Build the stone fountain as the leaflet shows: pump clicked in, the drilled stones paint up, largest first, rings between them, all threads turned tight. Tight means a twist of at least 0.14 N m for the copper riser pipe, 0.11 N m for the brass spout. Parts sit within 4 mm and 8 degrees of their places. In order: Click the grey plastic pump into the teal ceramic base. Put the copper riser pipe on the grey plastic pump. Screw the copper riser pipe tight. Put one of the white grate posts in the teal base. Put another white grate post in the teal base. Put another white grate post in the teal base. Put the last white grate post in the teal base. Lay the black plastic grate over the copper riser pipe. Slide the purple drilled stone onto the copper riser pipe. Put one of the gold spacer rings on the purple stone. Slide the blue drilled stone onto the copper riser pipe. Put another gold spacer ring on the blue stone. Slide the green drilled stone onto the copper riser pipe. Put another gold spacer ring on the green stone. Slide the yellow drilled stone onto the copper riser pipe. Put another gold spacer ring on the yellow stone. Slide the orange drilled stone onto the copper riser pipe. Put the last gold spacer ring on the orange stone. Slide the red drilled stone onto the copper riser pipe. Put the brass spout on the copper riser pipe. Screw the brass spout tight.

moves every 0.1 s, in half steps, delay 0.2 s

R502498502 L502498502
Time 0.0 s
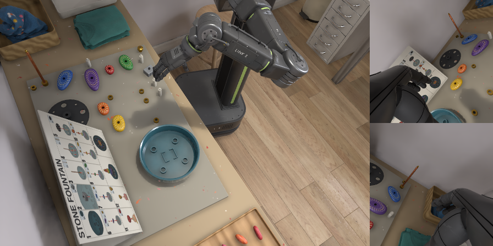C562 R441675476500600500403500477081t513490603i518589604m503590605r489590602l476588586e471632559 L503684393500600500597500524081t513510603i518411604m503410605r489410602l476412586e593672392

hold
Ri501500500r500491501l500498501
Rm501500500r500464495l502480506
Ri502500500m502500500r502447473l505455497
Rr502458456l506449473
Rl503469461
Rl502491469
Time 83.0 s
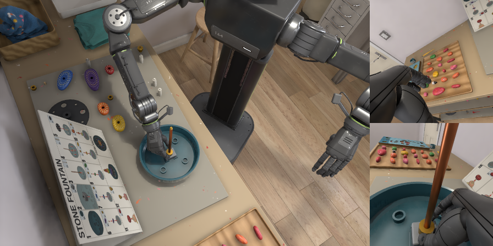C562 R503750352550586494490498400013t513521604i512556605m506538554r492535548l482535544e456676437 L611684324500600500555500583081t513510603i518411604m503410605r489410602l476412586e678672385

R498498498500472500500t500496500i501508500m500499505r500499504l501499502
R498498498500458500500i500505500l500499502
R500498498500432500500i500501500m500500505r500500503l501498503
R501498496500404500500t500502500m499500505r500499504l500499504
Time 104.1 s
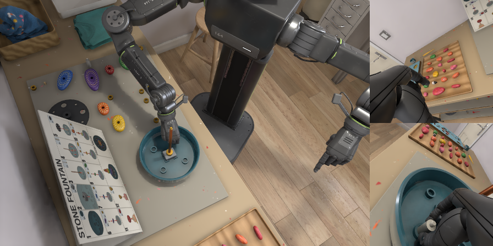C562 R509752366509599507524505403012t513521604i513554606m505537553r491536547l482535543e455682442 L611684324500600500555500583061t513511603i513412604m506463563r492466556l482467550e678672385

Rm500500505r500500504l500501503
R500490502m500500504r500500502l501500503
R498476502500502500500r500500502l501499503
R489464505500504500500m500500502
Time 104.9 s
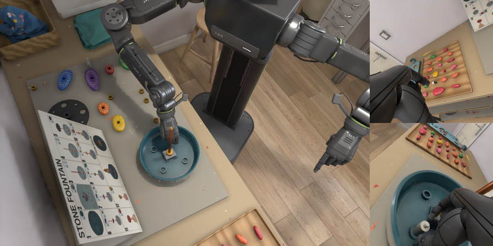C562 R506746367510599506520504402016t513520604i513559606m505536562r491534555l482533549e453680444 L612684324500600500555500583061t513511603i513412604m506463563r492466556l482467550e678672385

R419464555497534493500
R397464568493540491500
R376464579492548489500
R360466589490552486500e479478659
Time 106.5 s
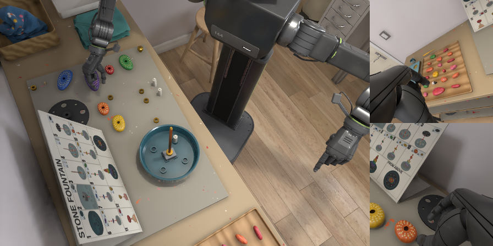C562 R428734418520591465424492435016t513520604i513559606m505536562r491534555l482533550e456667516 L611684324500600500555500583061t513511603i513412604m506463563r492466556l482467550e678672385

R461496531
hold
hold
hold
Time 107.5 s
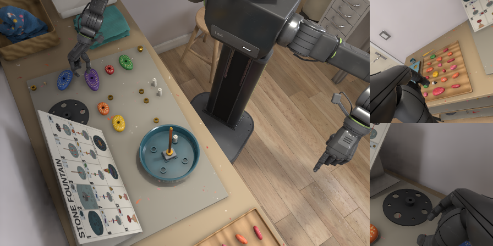C562 R416734426516590460415492448016t513520604i513559606m505536562r491534555l482533550e457666518 L611684324500600500555500583061t513511603i513412604m506463563r492466556l482467550e678672385

L512540502507496505500e502532512
L510552503511498508500e498542512
L505564507513498510500e498552516
L497576510514500512500e494560515
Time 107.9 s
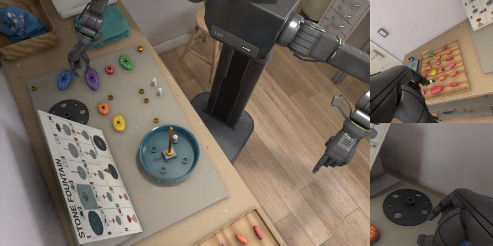C562 R416734426516590460415492448016t513520604i513559606m505536562r491534555l482533550e457666518 L612688324498600504554498584061t513511603i513412604m506463563r492466556l482467550e679676386

L484588514518502515500e488572514
L467596520520506519500e479582509
L444602526521512521500e469594506
L419604533521518523500e456600498
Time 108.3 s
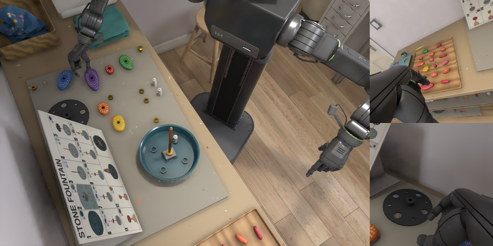C562 R416734426516590460415492448016t513520604i513559606m505536562r491534555l482533550e457666518 L611701326492599512554494584061t513511603i513412604m506463563r492466556l482467550e677687388

L389600541521524525500e443602488
L361592551520532527500e426604477
L333580563516538529500e412602467
L311562576514546530500e397596459
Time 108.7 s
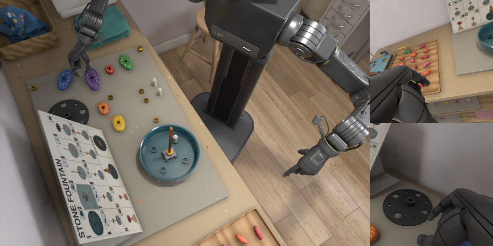C562 R416734426516590460415492448016t513520604i513559606m505536562r491534555l482533550e457666518 L598717331482595525563492577061t513511603i513412604m506463563r492466556l482467550e669702387

L295542592510554530500e384584451
L286522609504560527500e373570443
L288502625498566526500e364552436
L298488641493570523500e360536434
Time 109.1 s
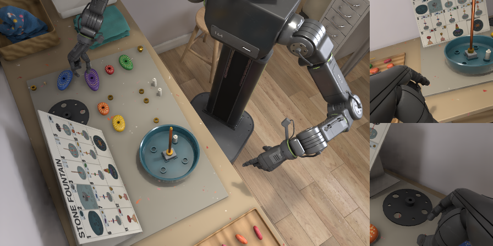C562 R416734426516590460415492448016t513520604i513559606m505536562r491534555l482533550e457666518 L568728344476589539581497558061t513511603i513412604m506463563r492466556l482467550e652716379

L315478651487572518500e358516431
L338476659480572515500e358500433
L366478661476572511500e363484438
L393484656473570508500e373472443
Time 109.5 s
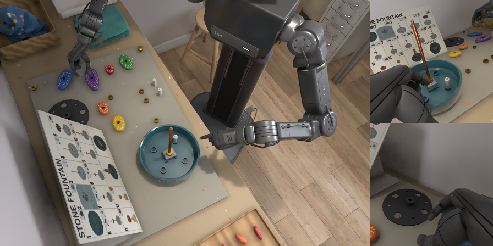C562 R416734426516590460415492448016t513520604i513559606m505536562r491534555l482533550e457666518 L536727366483588543597507523061t513511603i513412604m506463563r492466556l482467550e629720368

L420490648471566504500e382460449
L443500633469560502500e393454454
L463508616468554499500e404450462
L478514596470548500500e418450468
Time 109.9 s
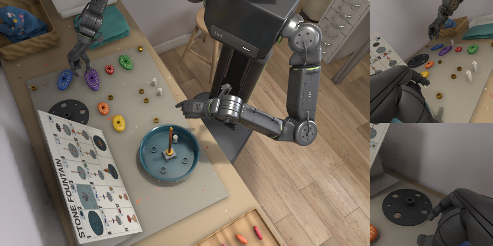C562 R416734426516590460415492448016t513520604i513559606m505536562r491534555l482533550e457666518 L518725390495594534598511484061t513511603i513412604m506463563r492466556l482467550e609715360

L491518577472540498500e431452474
L498518558476534497500e444458480
L502518543480526497500e456466486
L504514529486518498500e469474492
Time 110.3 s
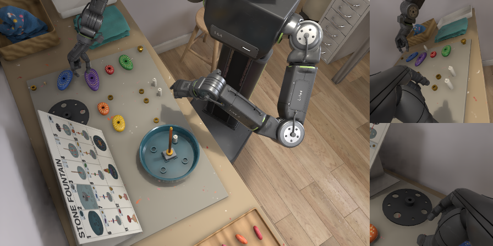C562 R416734426516590460415492448016t513520604i513559606m505536562r491534555l482533550e457666518 L514727405503598518590505458061t513511603i513412604m506463563r492466556l482467550e597707355

L504508517490510499500
hold
hold
hold
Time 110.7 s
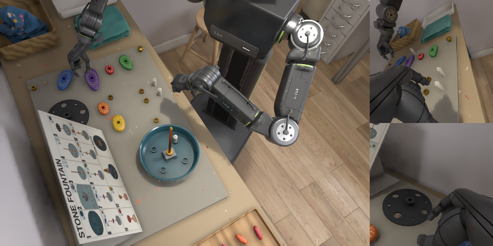C562 R416734426516590460415492448016t513520604i513559606m505536562r491534555l482533550e457666518 L515729409506599509586500449061t513511603i513412604m506463563r492466556l482467550e593704354

hold
hold
L504498501
L506498501
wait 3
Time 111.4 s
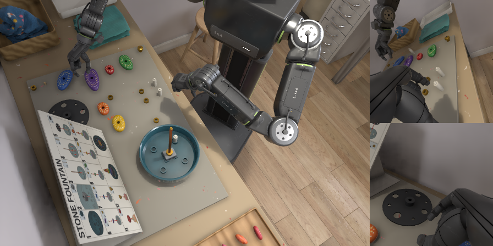C562 R416734426517590460415492448016t513520604i513559606m505536562r491534555l482533550e457666518 L515729409506599509586500448061t513511603i513412604m506463563r492466556l482467550e593704354

L490504511t500499501i500502501e484492498
L477510521t500493501i500507501e468484499
L454518540t500488501i500512501e442490512
L434522553t500488501i500512500
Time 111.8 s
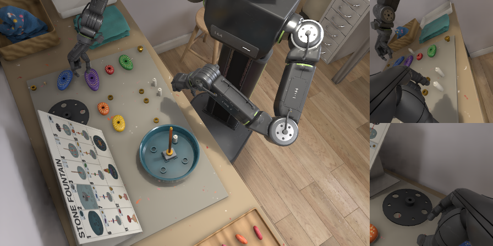C562 R416734426516590460415492448016t513520604i513559606m505536562r491534555l482533550e457666518 L514730410506599509586500448058t513509604i513415605m506463563r492466556l482467550e591703354

L415526569i500512500
L404526577502502502500t500496499i500512500
L402524581t500496498i500511500
L408524578t500492499i500505500e404496563
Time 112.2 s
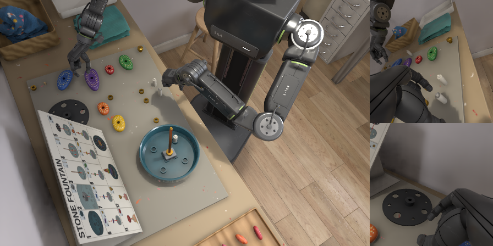C562 R416734426516590460415492448016t513520604i513559606m505536562r491534555l482533550e457666518 L501734420506599509585499448037t513496605i513431605m506463563r492466556l482467550e577704360

L424528566t500490500i500504500e420484551
L444532551t499500500i500502500e442486540
L467538532t500492499i501512498m500500498r500500499l501500499
L483540518t500499500i499500500m500500499r501500500l501500500
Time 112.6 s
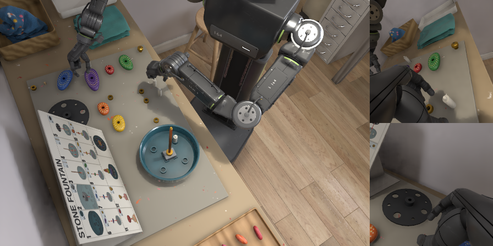C562 R416734426516590460415492448016t513520604i513559606m505536562r491534555l482533550e457666518 L487739432506599510585500447026t513489605i513439605m506463563r492466555l482467550e564703369

L495530509t500495500r500500501
Lr500500501
L502506502t500497500i500498500
hold
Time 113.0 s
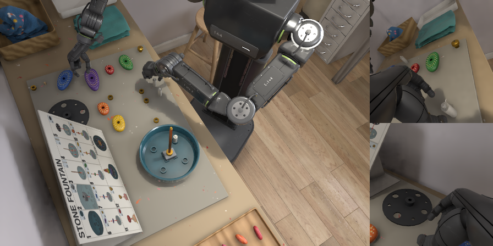C562 R416734426516590460415492448016t513520604i513559606m505536562r491534555l482533550e457666518 L486744433506599510585500447021t513485604i512439605m506463562r492466556l483467550e562704371

hold
hold
L504510503
L504522503498498500500
L503536505
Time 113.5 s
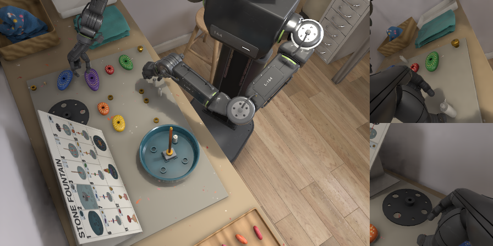C562 R416734426516590460415492448016t513520604i513559606m505536562r491534555l482533550e457666518 L485745433505599510585500447020t513483604i513438605m506463562r492466556l483467550e562704372

L503544505t500497500i500502500
L503544505t500495500i500505500
L505538505
L503526505t500496500i500505500
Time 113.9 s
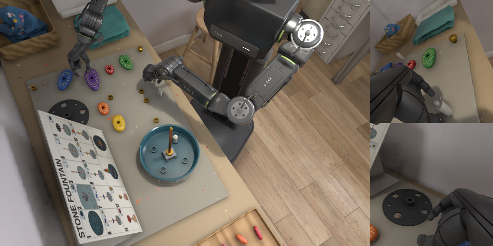C562 R416734426516590460415492448016t513520604i513559606m505536562r491534555l482533550e457666518 L486751434506599509586500448017t513481604i513440605m506463562r492466556l483467550e563707373

Lt500496500i500505500
Lt500496500i500505500
Lt499496500i500505500
Lt499496500i500505500
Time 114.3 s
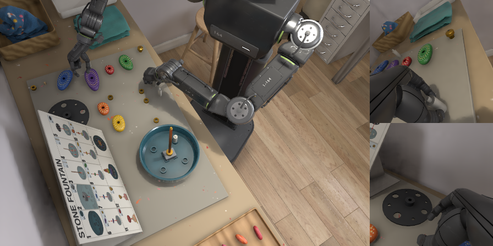C562 R416734426516590460415492448016t513520604i513559606m505536562r491534555l482533550e457666518 L486754434506599509586500448008t513476604i513446605m506463562r492466556l483467550e564709374

L504498501t500496500i501505500
Lt501497499i501504499r500500499
Lt501493498i501508497m500500499r500500498l500500498
Lt502488496i502512495m500500497r500500497
